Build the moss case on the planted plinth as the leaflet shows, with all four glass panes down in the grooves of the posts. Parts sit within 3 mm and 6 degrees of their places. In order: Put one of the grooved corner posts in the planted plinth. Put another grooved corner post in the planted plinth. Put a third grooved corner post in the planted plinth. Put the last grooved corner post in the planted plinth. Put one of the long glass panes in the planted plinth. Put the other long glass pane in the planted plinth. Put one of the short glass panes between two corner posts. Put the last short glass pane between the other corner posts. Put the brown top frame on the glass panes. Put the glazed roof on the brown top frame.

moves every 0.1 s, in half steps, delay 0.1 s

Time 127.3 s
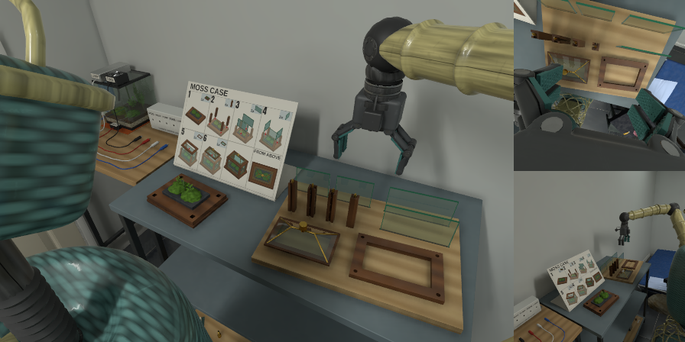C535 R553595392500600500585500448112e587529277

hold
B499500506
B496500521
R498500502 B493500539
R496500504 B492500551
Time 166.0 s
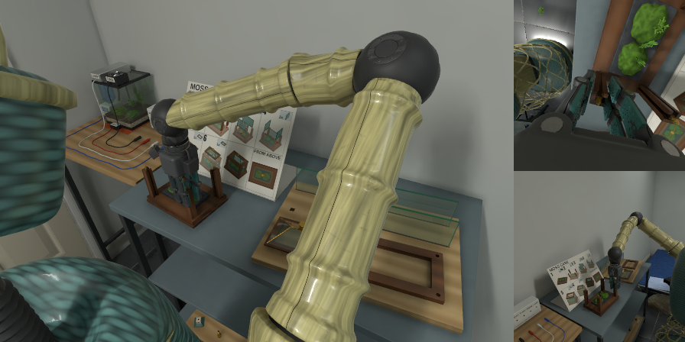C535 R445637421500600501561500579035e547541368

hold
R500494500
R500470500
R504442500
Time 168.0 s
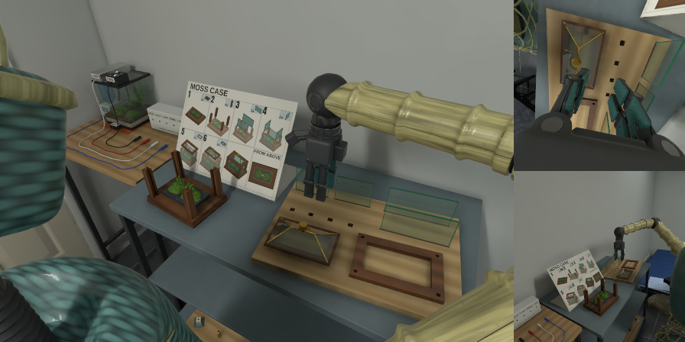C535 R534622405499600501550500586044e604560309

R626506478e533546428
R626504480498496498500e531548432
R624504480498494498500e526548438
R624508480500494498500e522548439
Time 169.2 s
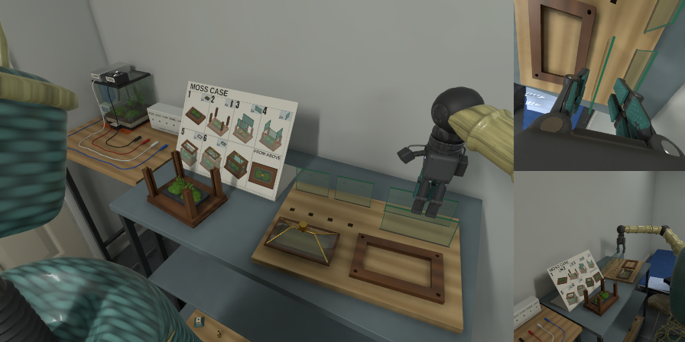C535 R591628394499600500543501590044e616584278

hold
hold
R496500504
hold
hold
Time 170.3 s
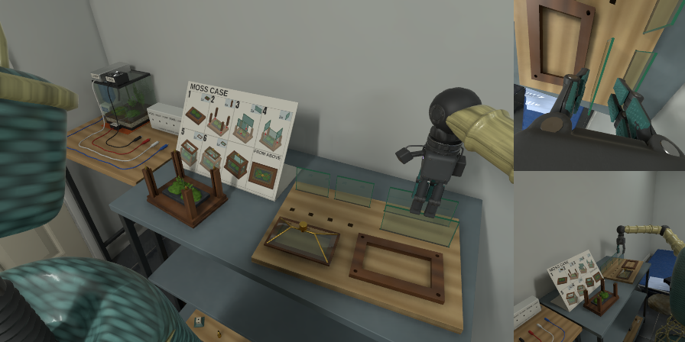C535 R590630395500600500543500590041e616584278

R498548500
R496528500
hold
hold
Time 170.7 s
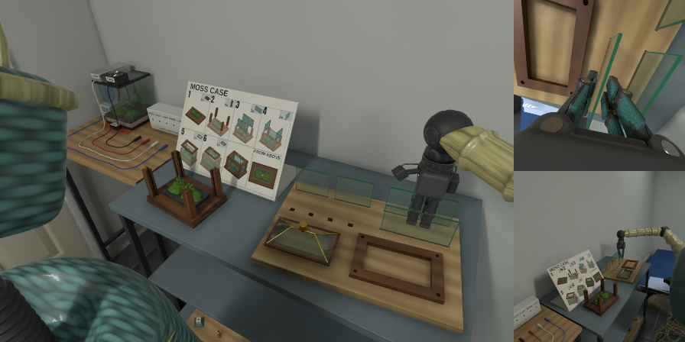C535 R590640395500600499543501590018e617587278

R500498500502500500482
hold
hold
hold
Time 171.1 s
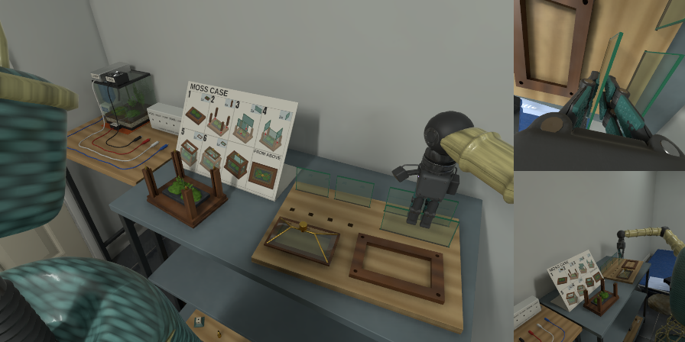C535 R591640394500600500543500590003e617587277

hold
R498498500
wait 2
R498474500
R494450502e497490508
R467436512500502498500
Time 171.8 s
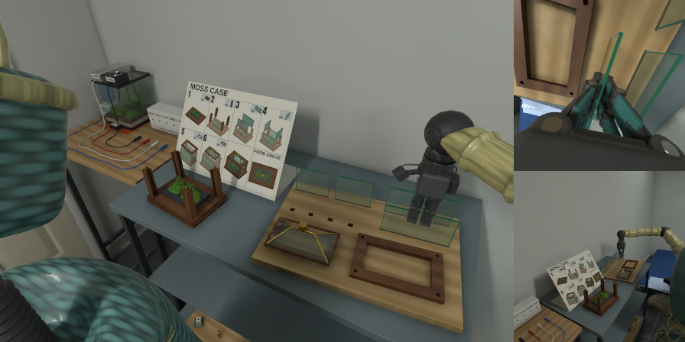C535 R591640394500600500543500590004e617586277

R436440526
R407448538498504500500
R393458545e477444573
R387468547500504500500e475448577
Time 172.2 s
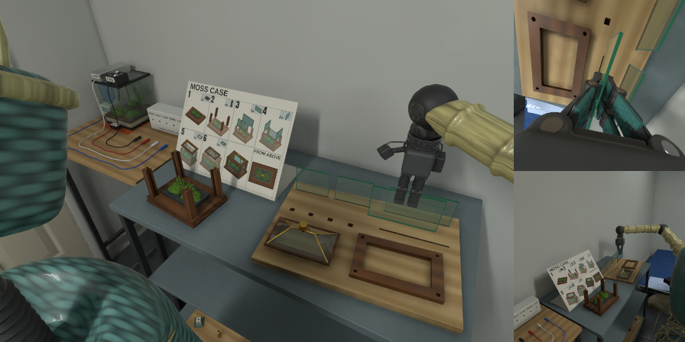C535 R582627398500600500544500590004e614578285

R387476545500506500500e469448578
R385476547e465448580
R383476546502504502500e461452582
R383478548502504502500e454450583
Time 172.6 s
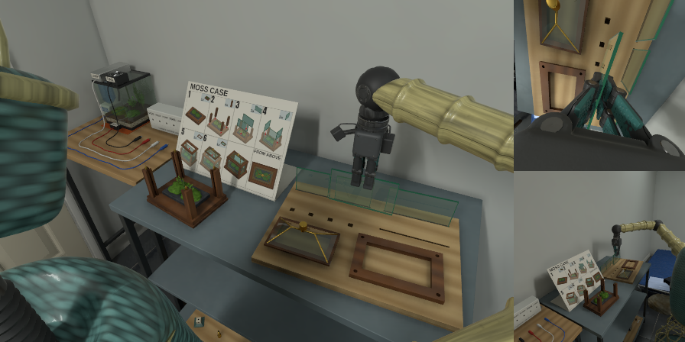C535 R555620410501600500548500588004e608566303

R385478549500504502500e448450585
R385476549500506502500e444454585
R385476547e440456582
R385476547502504500500e435458580
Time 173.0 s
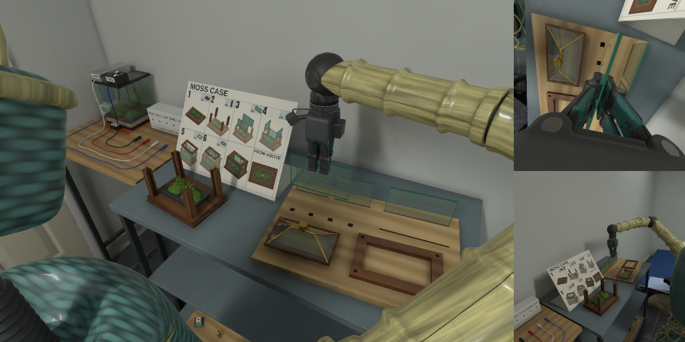C535 R533616419500600499550500586004e597555321

R387476547502506500500e431462578
R387476547e427464577
R387476547502504502500e423466575
R385478547502506502500e419470573
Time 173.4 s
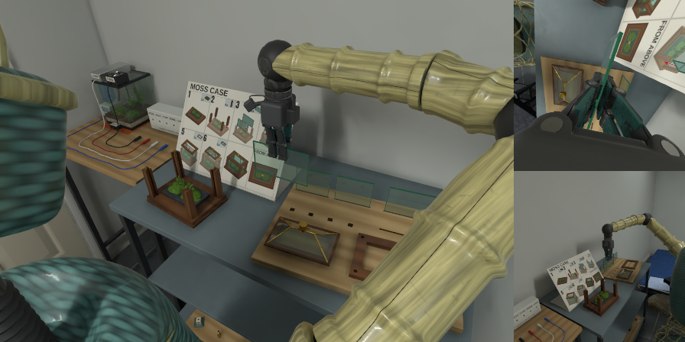C535 R505610431501600500554500584004e582546339

R385478549e415474573
R385476549500504500500e411478570
R387476547500506500500e407480566
R387478547502506500500e406484562
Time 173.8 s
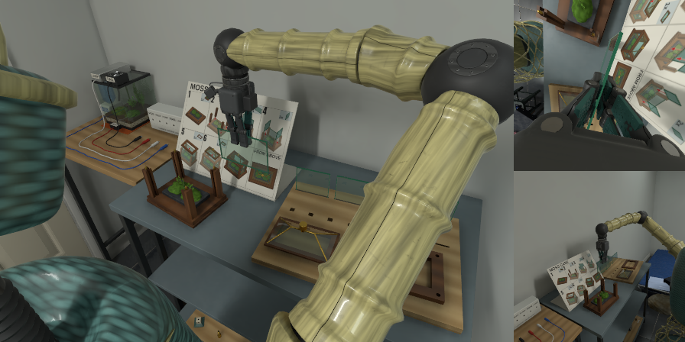C535 R481605441500600500557500582004e563540355

R387480549502504502500e404488558
R389484547502504502500e402492556
R397490543502504500500e409498548
R426504531502504500500
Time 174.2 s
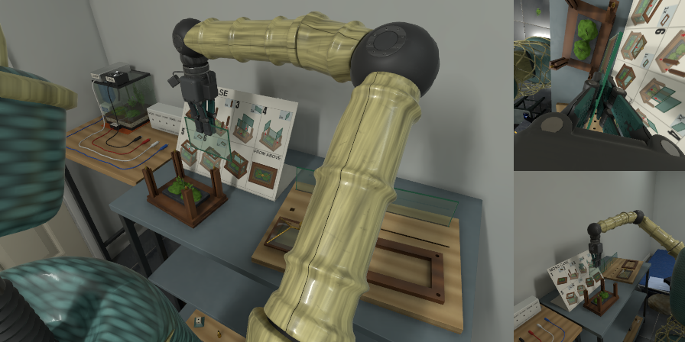C535 R459602450500600499559501581004e542538368

R455516519
R481512511
hold
hold
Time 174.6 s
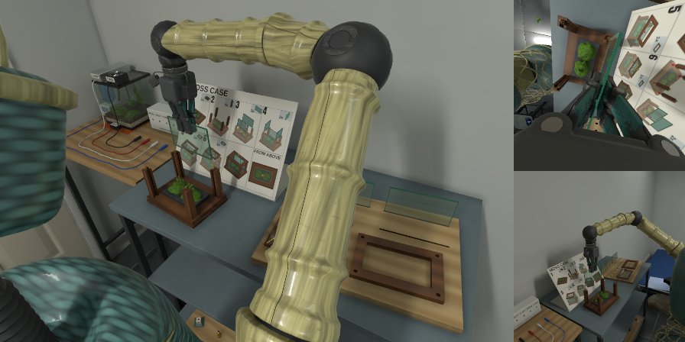C535 R445603457500600500561500579004e531538374

hold
hold
R502500500
R504500498
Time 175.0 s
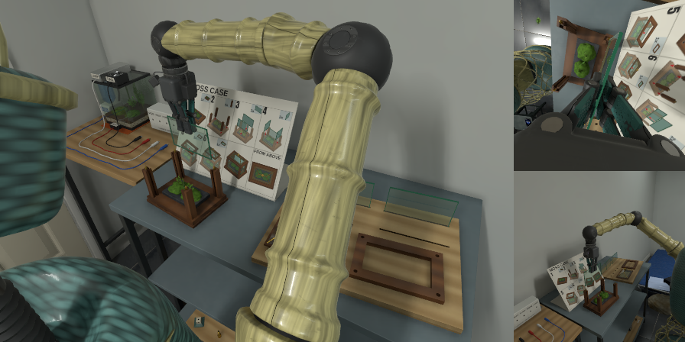C535 R445603457500600500561500579004e532538374

hold
hold
hold
R498508498
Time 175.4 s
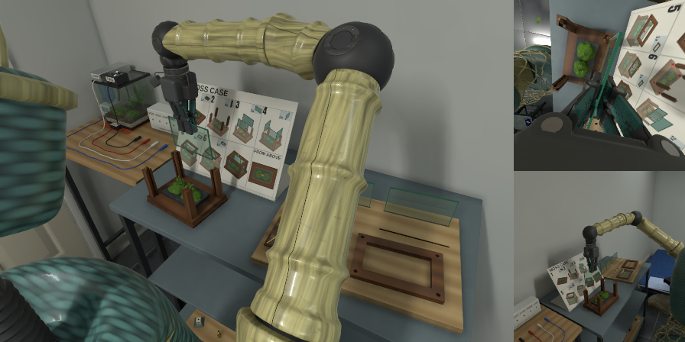C535 R445604456500600500561500579004e532538374

R498518498500500502500
R500524498
R500528500e507514509
R500526500
